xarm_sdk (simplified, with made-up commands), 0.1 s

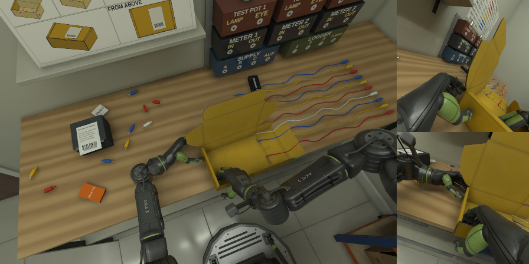R 406 58 824, 5 36 -93, 100 -9 2, 42, tips 16 18 124, 21 75 125, 4 75 125, -13 75 122, -28 78 110. L 546 81 848, -33 -88 -34, -90 40 -19, 44, tips 15 -17 124, 21 -76 126, 4 -76 125, -12 -77 122, -28 -78 110. Base. Camera 309 168 1539, 41 -13 -90, -34 -94 -1
right.set_servo_cartesian([406.2, 58.5, 823.6, 179.0, -21.2, 85.1])
right.set_gripper_position(371)
right.move_thumb(15.5, 18.2, 124.4)
right.move_index(20.9, 75.2, 125.3)
right.move_middle(4.2, 75.0, 125.5)
right.move_ring(-12.8, 75.4, 121.5)
right.move_little(-27.7, 77.6, 109.6)
left.set_servo_cartesian([546.3, 81.3, 847.9, -150.9, -67.4, -141.3])
left.set_gripper_position(391)
left.move_thumb(14.9, -17.0, 124.2)
left.move_index(20.9, -76.4, 125.6)
left.move_middle(4.4, -76.0, 125.0)
left.move_ring(-12.1, -76.5, 121.5)
left.move_little(-27.6, -78.3, 109.7)
base.move(0.0, 0.0, 0.0)

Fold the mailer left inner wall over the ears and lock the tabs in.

right.set_servo_cartesian([403.7, 59.2, 814.4, 180.6, -21.5, 85.0])
right.set_gripper_position(350)
right.move_thumb(15.3, 17.8, 124.3)
right.move_index(22.2, 70.2, 124.6)
right.move_middle(4.3, 75.2, 125.5)
right.move_ring(-16.3, 86.3, 123.9)
left.set_servo_cartesian([546.7, 81.5, 847.3, -150.9, -67.5, -141.3])
left.set_gripper_position(390)
left.move_thumb(15.1, -16.7, 124.3)
left.move_index(20.9, -76.9, 125.2)
left.move_middle(4.5, -75.7, 125.2)
left.move_ring(-12.1, -76.7, 121.6)
left.move_little(-27.7, -78.5, 109.7)
base.move(0.1, 0.0, 0.0)
